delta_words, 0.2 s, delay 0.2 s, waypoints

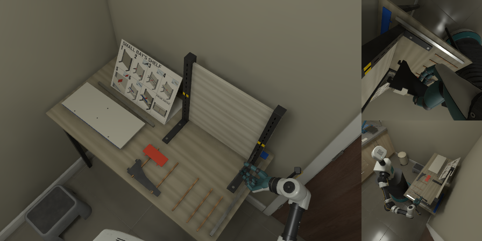R 285 1164 469, -74 5 67, -6 99 -14, 39, tips 16 17 124, 24 73 126, 6 69 125, -10 43 56, -22 42 50. Base. Camera 1410, 1 86 52, 100 -2 0

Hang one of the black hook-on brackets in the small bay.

R right 9 down 2 away 10 tipaway 0 close 14t503533491i498484496m499484494r500499500l500500500 B500500500
